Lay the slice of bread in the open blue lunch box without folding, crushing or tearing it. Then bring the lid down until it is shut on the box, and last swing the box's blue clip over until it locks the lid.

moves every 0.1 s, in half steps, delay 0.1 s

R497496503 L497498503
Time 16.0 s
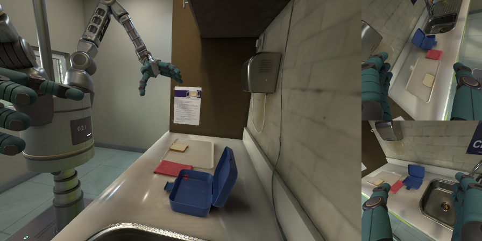C513 R435513330590535525524507403202t500381732i537616735m500616735r463616735e331386359 L469504497541555427411543482202t500620732i537383734m500383734r463383734e366368576

R497490503 L497492503
R497476503e501484499 L497478503e504484501
R499458504e501466499 L497460503e506466500
R500444503e503452500 L499446504e503454500
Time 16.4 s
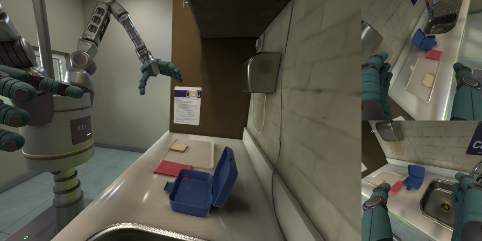C513 R435510330590535525524507403202t500381732i537616735m500616735r463616735e331385360 L469501497541554427411543482202t500620732i537383734m500383734r463383734e366367576

R497446503e500452503 L499444501e499454499
R497450503e501456501 L499450504e501456499
R497458503e504462496 L499458501e510460501
R500472503e507474490 L497474503e519470504
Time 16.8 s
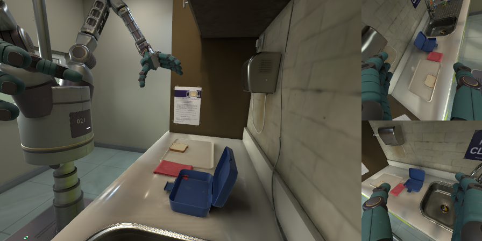C513 R435500330590535525524507403202t500381732i537616735m500616735r463616735e331375361 L469491497541555427411543482202t500620732i537383734m500383734r463383734e365357576

hold
hold
hold
hold
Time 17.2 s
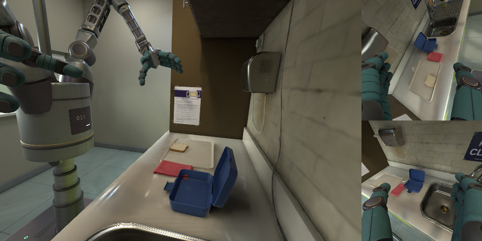C513 R436498330590536525524507403202t500381732i537616735m500616735r463616735e331371359 L469489497541555427411543482202t500620732i537383734m500383734r463383734e367353576

L497496503
L500510503504500501500t500494500i500506500m500506500r500506500
L506536503511502502500t500489500i500511500m500511500r500511500
L509562503520504505500t500488500i500512500m500512500r500512500
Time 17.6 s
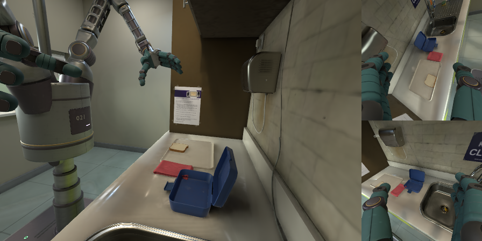C513 R435498330590535525524507403202t500381732i537616735m500616735r463616735e331371360 L469491497541556428411543483202t500616732i537387735m500387735r463387735e367353576

L511584502529506508500t500490500i500511500m500511500r500511500
L511596502534506510500t500493500i500511500m500511500r500511500
L511602502536504509500t500494500i500511500m500511500r500511500
R496496502 L511604502537504507500t500494500i500511500m500511500r500511500
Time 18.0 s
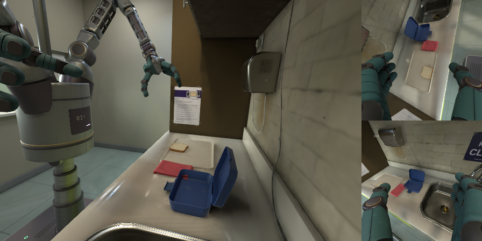C513 R436498330590535525524507403202t500381732i537616735m500616735r463616735e331371360 L472510497533572439408539496174t500604732i537402735m500402735r463402735e379357575

L510604501538504509500t500493500i500511500m500511500r500511500
L513600501536504509500t500492500i500511500m500511500r500511500
L511594500534504507500t500492499i500511500m500511500r500511500e585524415
L510590501533504506500t500491499i500511500m500511500r500511500e579524399
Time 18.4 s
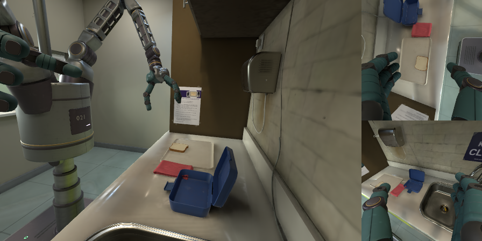C513 R435498330590535525524507403202t500381732i537616735m500616735r463616735e331371360 L474533498525586457406532509153t500596733i537415735m500415735r463415735e397362566

L508586500533504506500t500491499i500512500m500512500r500512500e576526376
L508588500533504506500t500490500i500512500m500512500r500512500e571530355
L510580498533504506500t500490500i500512500m500512500r500512500e558532340
L510568498531504505500t500489500i500510500m500510500r500510500e542534330
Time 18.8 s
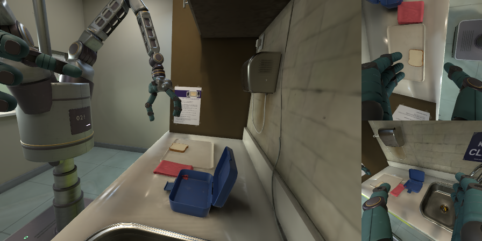C513 R435498330590535525524507403202t500381732i537616735m500616735r463616735e331371360 L476552498518595475405524519129t500586732i537429735m500429735r463429735e413368545

L510558498531502505500t500489500i500505500m500505500r500505500e530538328
L514566497529502508500t500489500i500503500m500503500r500503500e535556338
L525578496523502511500t500489500e544578354
L537586493516502515500t500490500e553598382
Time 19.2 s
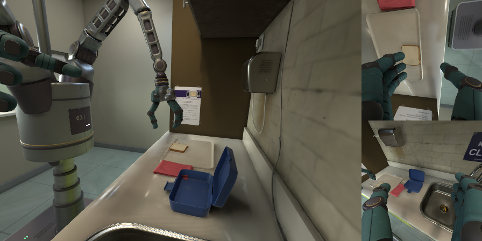C513 R435498330590535525524507403202t500381732i537616735m500616735r463616735e331371360 L479567498512599493404513526110t500574732i537436735m500436735r463436735e421377515

L544582492510502518500t500496500i500504500m500504500r500504500e557604416
L539564493506500517500i500501500m500501500r500501500
L530542495503500511500t500498500i500501500m500501500r500501500
L516518498502500504500i500499500m500499500r500499500
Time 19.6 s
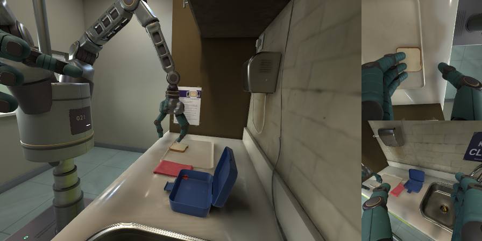C513 R436498330590536525524507403202t500381732i537616735m500616735r463616735e331371360 L487583496497600500404497527102t500568732i537438735m500438735r463438735e432397497

hold
L496496502t500498500
hold
hold
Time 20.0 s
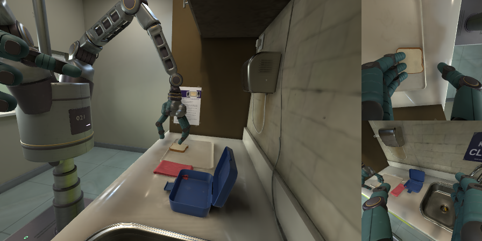C513 R435498330590535525524507403202t500381732i537616735m500616735r463616735e331371360 L488585496496600501404496527100t500566732i537438735m500438735r463438735e434401495

hold
L500496503
L500494506
hold
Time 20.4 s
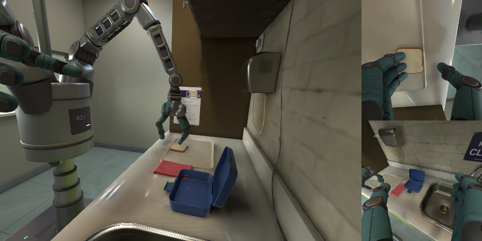C513 R435498330590535525524507403202t500381732i537616735m500616735r463616735e331371360 L489585496496600501404496527100t500566732i537438735m500438735r463438735e434401495

hold
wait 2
L499500501
L497504503
L497508506
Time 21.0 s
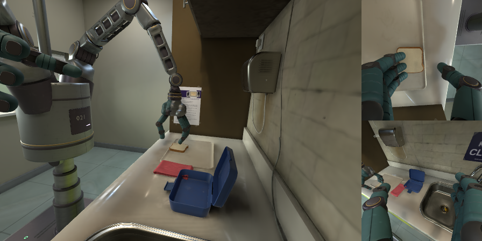C513 R435498330590535525524507403202t500381732i537616735m500616735r463616735e331371360 L489584496497600501404496527100t500566732i537438735m500438735r463438735e434401495

L497508506
L499508504
L499506504
L499506507
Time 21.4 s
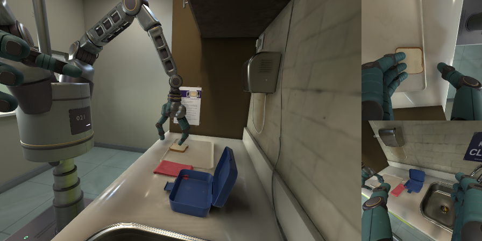C513 R435498330590535525524507403202t500381732i537616735m500616735r463616735e331371360 L489587497496600501404496527100t500566732i537438735m500438735r463438735e435402495

L499508507
L497508506
L499508504
L499506504
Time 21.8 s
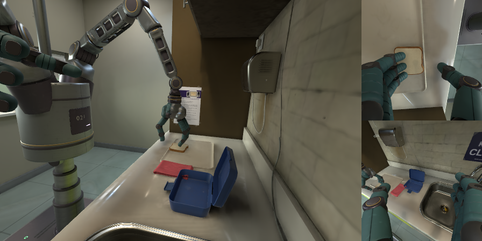C513 R435498330590535525524507403202t500381732i537616735m500616735r463616735e331371360 L489589498496600501404496527100t500566732i537438735m500438735r463438735e436404496

L497508503
L497508503
L497508503
L499508504
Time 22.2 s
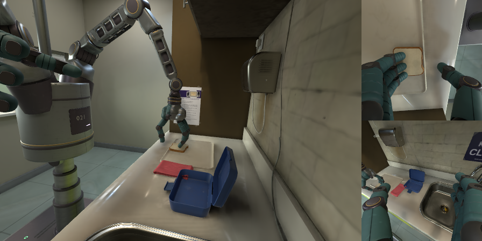C513 R435498330590535525524507403202t500381732i537616735m500616735r463616735e331371360 L489591498496600501404496527100t500566732i537438735m500438735r463438735e437406496

L499508504
L499508504
L499508504
L499496501
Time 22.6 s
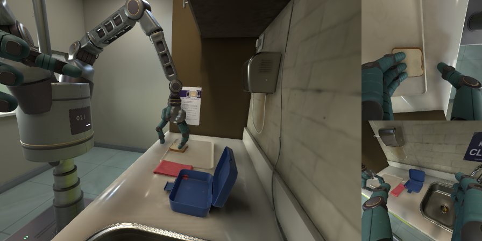C513 R435498330590535525524507403202t500381732i537616735m500616735r463616735e331371360 L489593498496600501404496527100t500566732i537438735m500438735r463438735e438407496

L499492501
hold
hold
hold
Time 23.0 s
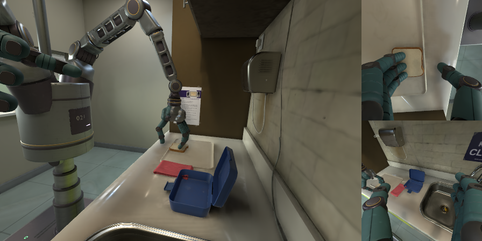C513 R435498330590535525524507403202t500381732i537616735m500616735r463616735e331371360 L489593498497600501404497527100t500566732i537437735m500437735r463437735e438407497

hold
L485498505500498500500t500497500i500503500m500503500r500503500
L471498508t500492500i500508500m500508500r500508500
L455498510500496500500t500488500i500512500m500512500r500512500
L449496510t500488500i500512500m500512500r500512500
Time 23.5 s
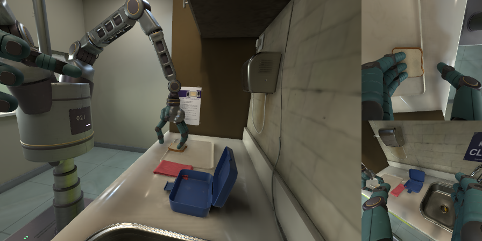C513 R435498330590535525524507403202t500381732i537616735m500616735r463616735e331371360 L486593498497600501403497526096t500564732i537440735m500439735r463439735e438406497

L449494510500496500500t500488500i500511500m500511500r500511500
L455492510t500497500i500502500m500502500r500502500
L458494510500498503500t500498500i500502500m500502500r500502500
L458498510500498503500t500499500i500501500m500501500r500501500
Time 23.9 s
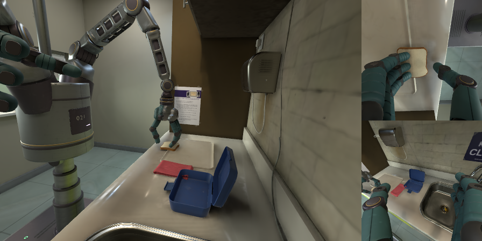C513 R435498330590535525524507403202t500381732i537616735m500616735r463616735e331371360 L476592500498600501403498524071t500551732i537452735m500452735r463452735e436401499

L459504511t500496499i500503499m500503499r500503499
L456508511500498503500t500497500i500503500m500503500r500503500
L452508513500496500500i500502500r500501500
L447508513498498496500t500498500r500501500
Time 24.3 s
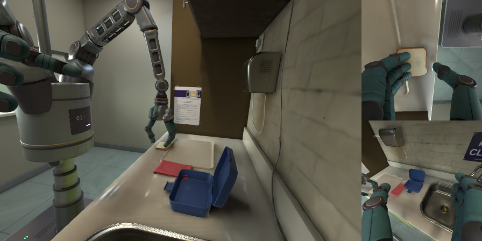C513 R435498330590535525524507403202t500381732i537616735m500616735r463616735e331371360 L468593502497600501403497522068t500549732i537453734m500453734r463453734e435399501

L448510514497498483500t500499500m500501500r500501500
L452512516495500473500i500501500
L454514517493500469500
L461514515492500468500
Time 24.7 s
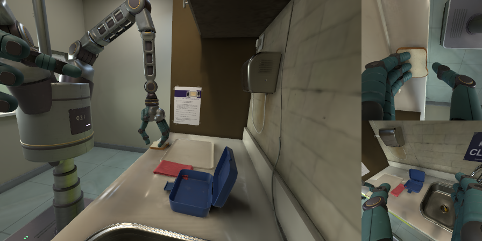C513 R435498330590535525524507403202t500381732i537616735m500616735r463616735e331371360 L459596504509600499403509521067t500548732i537453735m500453735r463453735e437398510

L465514511491500466500r500501500e545560601
L471514508491500469500i500502500m500501500r500501500e545576581
L475512506491502475500
L482508505492502482500
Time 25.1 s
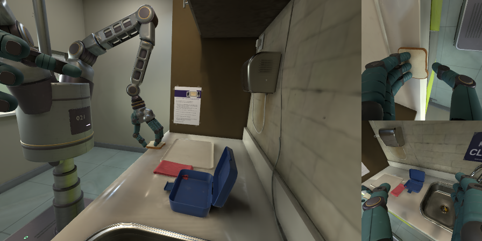C513 R435498330590535525524507403202t500381732i537616735m500616735r463616735e331371360 L452598505533594494408534520066t500548732i537454735m500454735r463454735e445408528

L490504502495500490500
hold
Li500499500
hold
